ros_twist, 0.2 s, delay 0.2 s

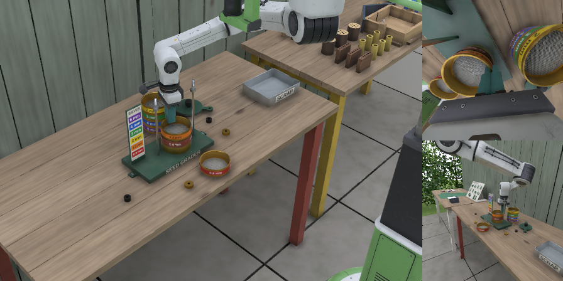R 764 140 103, 0 0 -100, 94 -33 0, 4. Base. Camera -408 1129 1201, 55 -56 -62, -71 -71 1

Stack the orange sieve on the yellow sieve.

twist: {linear: {x: 0.109, y: -0.041, z: 0.141}, angular: {x: -0.04, y: 0.01, z: -0.25}}
gripper: {position: 0.000}
cmd_vel: {linear: {x: 0.000, y: 0.000}, angular: {z: 0.00}}
